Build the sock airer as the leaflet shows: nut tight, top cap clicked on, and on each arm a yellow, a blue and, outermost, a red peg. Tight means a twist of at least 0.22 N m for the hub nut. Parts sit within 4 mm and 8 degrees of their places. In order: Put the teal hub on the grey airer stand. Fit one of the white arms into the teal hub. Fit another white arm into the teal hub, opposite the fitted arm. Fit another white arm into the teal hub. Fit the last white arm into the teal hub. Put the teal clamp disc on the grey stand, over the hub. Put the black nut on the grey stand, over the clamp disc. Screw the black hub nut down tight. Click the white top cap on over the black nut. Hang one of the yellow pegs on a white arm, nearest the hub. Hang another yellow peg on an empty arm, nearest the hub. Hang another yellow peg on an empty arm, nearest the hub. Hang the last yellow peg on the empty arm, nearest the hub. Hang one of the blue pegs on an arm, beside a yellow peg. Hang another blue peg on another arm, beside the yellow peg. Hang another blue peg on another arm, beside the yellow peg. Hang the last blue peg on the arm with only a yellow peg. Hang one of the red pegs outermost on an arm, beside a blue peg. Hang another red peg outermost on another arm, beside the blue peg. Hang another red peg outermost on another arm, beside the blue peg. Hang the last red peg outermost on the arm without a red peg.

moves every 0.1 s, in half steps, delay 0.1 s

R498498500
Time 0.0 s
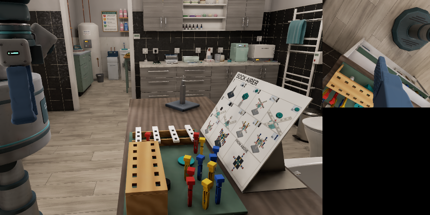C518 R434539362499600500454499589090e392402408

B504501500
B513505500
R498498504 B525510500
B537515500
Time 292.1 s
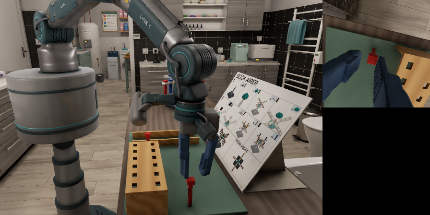C518 R520576362499600500400499496028e463461420

R496514502500498498500
R494532504500494500500
R492540504
R496534502
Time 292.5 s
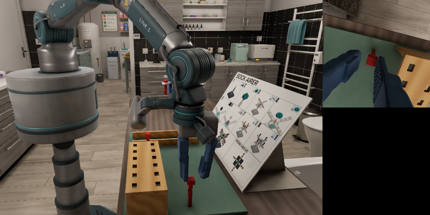C518 R519580362499600500400499493028e464464420

R496524502
R496512502
hold
hold
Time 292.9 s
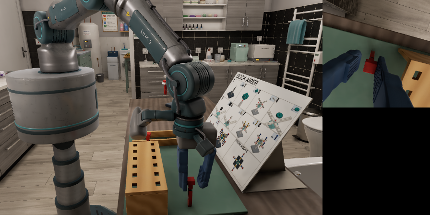C518 R519585362499600500400499493028e465467419

R498496500500500498473
hold
hold
hold
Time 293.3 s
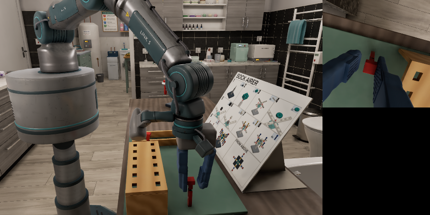C518 R519585362500600500400500493020e464467419

hold
hold
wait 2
R496494502
R496480502
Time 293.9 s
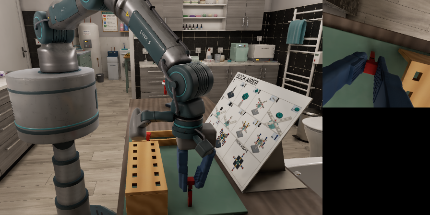C518 R519585362500600500400500493018e464467419

R498464502
R498454502
R498456502
R496472500
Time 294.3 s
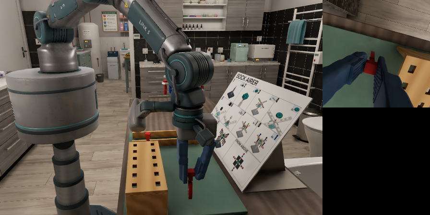C518 R519578362500600500400500493018e463461420

hold
hold
hold
R497490524500498500500
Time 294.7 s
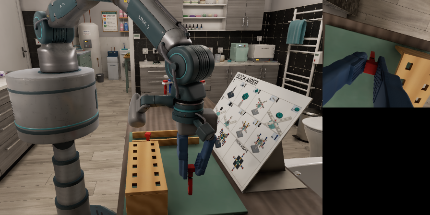C518 R519577362500600500400500493018e463461420

R496482548500496500500
R496472580498494500500
R495466604500492500500
R493462618500490502500
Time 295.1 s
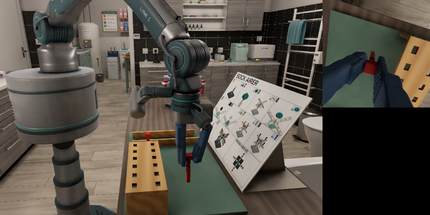C518 R519572377500600499401500489018e464447428

R492460625502490502500
R492460627502490502500
R494460624502490502500
R494460624502490502500
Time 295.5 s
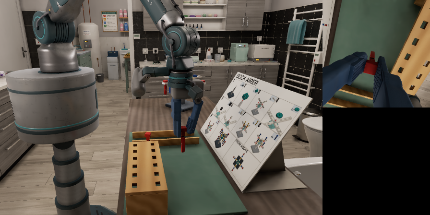C518 R518565402500600499402499482018e463431442

R494460624502490500500
R494460626502488500500
R492460627502488502500
R494462626502490502500
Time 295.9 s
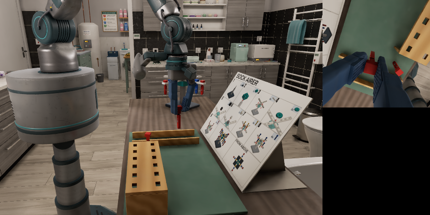C518 R516557428500600499403499474018e461419457

R494462626502490500500
R494460626502490500500
R494460624502490502500
R494460624504490502500
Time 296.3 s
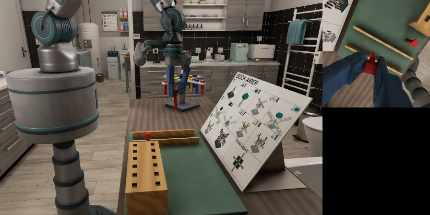C518 R515549454499600498405499468018e457411472

R494462626504490500500
R494460626502490500500
R494460626502488502500
R494462626502488502500
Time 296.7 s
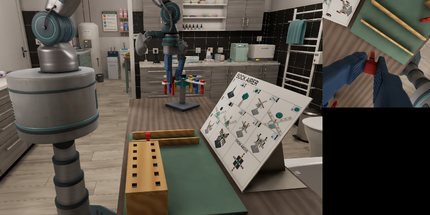C518 R514542480499600499408499460018e452405486

R496466628502490500500
R496470628502490500500
R496474630502490500500
R496482632504488502500
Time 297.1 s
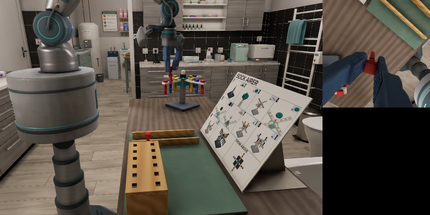C518 R513536506499600498411498454018e448402498

R496488632504488500500
R496496632502490500500
R496500632502490500500
R496506632502488502500
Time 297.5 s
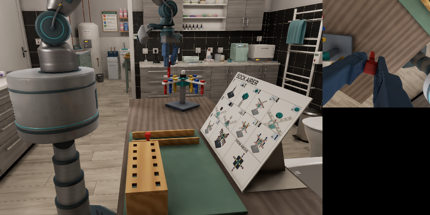C518 R512535533499600498415498447018e448404510

R496510630502488502500
R498514630502490500500
R496514632502490500500
R496514632502488500500
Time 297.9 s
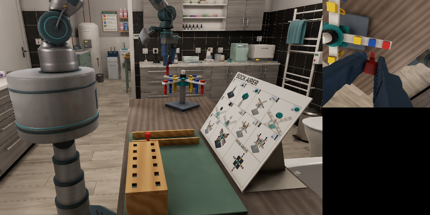C518 R512538560498600498420497441018e451411524

R498514630502488500500
R498516624502490500500
R497514614502490500500
R498510588
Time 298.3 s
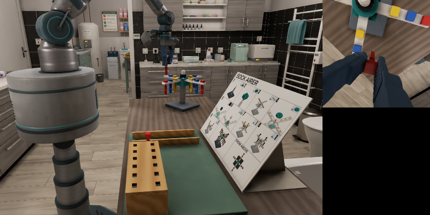C518 R511541585498600497425497434018e453420538

R499504560504496500500
R499500528
R500498508502498500500
hold
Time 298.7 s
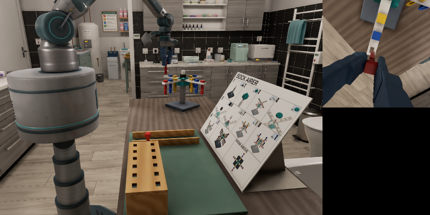C518 R511542594498600499426498433018e453423542

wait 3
R500498496
R500498494
hold
hold
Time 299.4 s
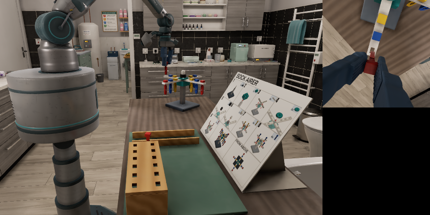C518 R511542593498600499426498433018e453423542

hold
R502506496500500498500
R504516496
R502524496
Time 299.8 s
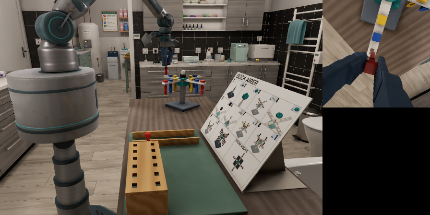C518 R511544593499600498426498433018e454424542

R500530498
R498542498
R498554496
R500548496
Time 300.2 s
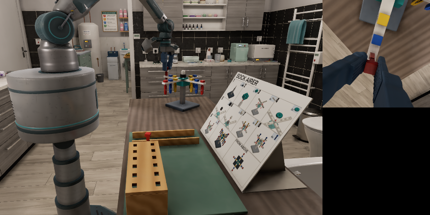C518 R512553593499600498426498433018e456428545

R500532498
R500514498
hold
R498498496
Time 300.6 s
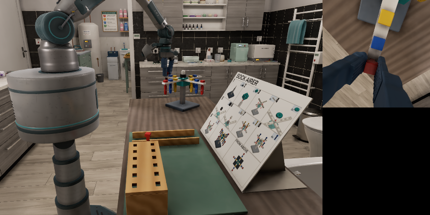C518 R512558593499600499426498433018e458431546

hold
R498498496500500500514
R500498498500500500508
hold
hold
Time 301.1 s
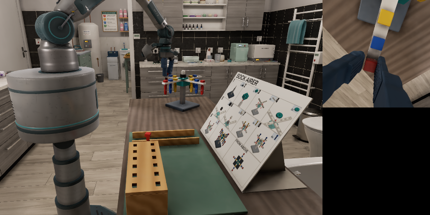C518 R512558593499600499426498433032e458431546

hold
hold
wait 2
R498494496
R496478496
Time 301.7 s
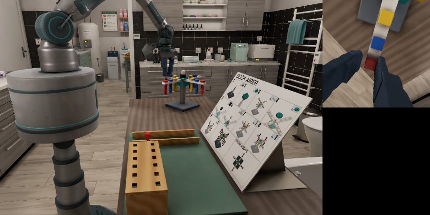C518 R512558593499600498426498433026e458431546

R496460494
R495448482502504498500
R494450462502506498500
R491460428504512500500
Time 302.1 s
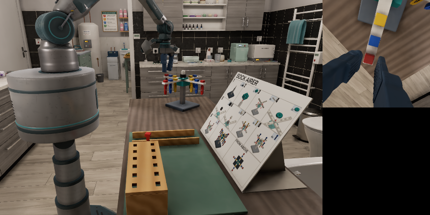C518 R511549590500600499424500434026e455424542

R487474398506518500500
R484486377506522500500
R484494371506522500505
R482500371506522500500
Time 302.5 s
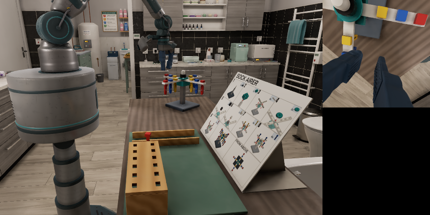C518 R508546567501600504416503446026e452413527

R484502373506524500500
R482504373504524500497
R482508373504522500500
R482514373506522500500
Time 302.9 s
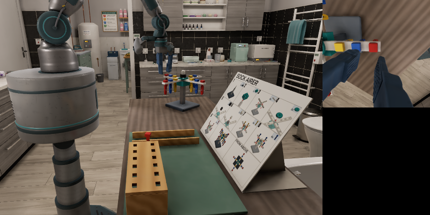C518 R505547540502600509408506461028e450407513

R484516373506522502500
R482520375506522502500
R482524377504522502500
R482528377504522502500
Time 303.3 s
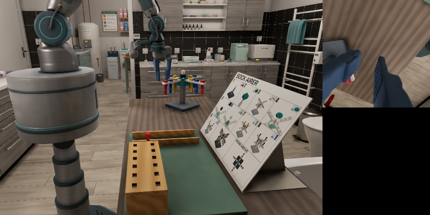C518 R502552514503599514403507476028e452405499

R484530377506522502500
R482530375506522502500
R482530375504522502500
R480532377504522502500
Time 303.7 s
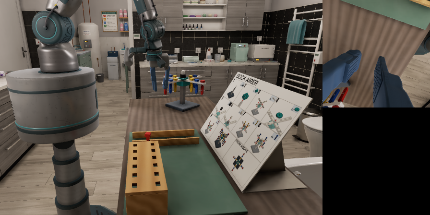C518 R499558488505598519400506493028e456408482

R480532379506522502500
R482532379506522502500
R482532379506522504500
R482532379506520504500
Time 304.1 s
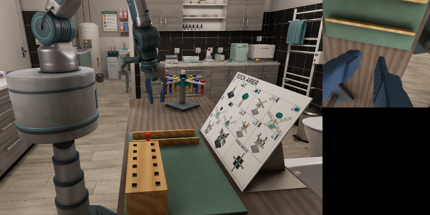C518 R495565463506597524400504509028e458414463

R484530379504520504500
R485528383504520504500
R485526393504520504500
R486520417504516502500
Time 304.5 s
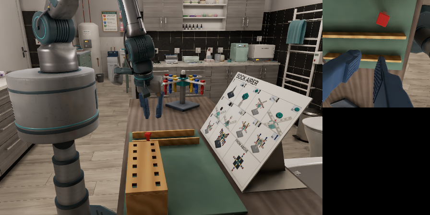C518 R493571439507596528403501523028e457422445

R491514444502510502500
R495506472
hold
hold
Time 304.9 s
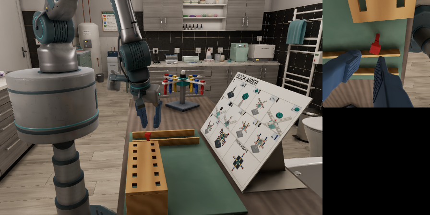C518 R492573431508596529404500528028e456425439

hold
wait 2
R498498504
hold
R496498504
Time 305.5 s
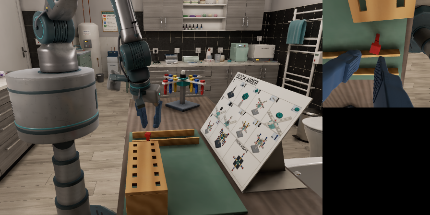C518 R492574432508596528404500527028e456425439

hold
hold
R498496500
R498506500500498500500
R496526502500496500500
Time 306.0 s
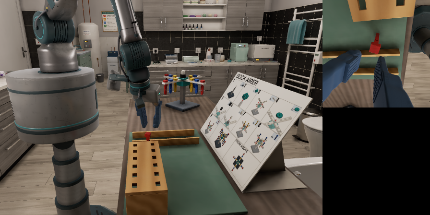C518 R492574432508596528404500527028e456426439

R496542504500496500500
R496544502
R498532502
R498518500
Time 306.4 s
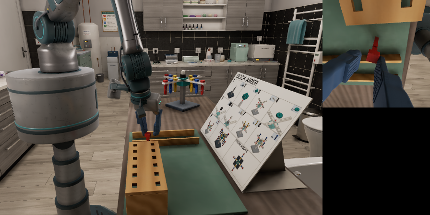C518 R491583432507596529403499525028e460432436

R498508500
hold
hold
R496496502500498500472
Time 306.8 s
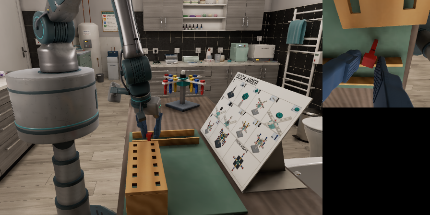C518 R491584432507596528403500525028e460433436

hold
hold
hold
hold
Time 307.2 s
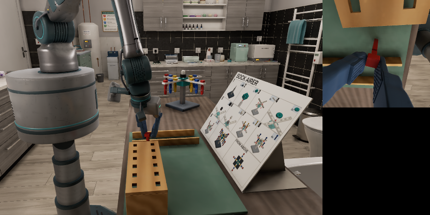C518 R491584432507596529403499524018e460433436

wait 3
R498496500
R498482500
R498466500
R498454502
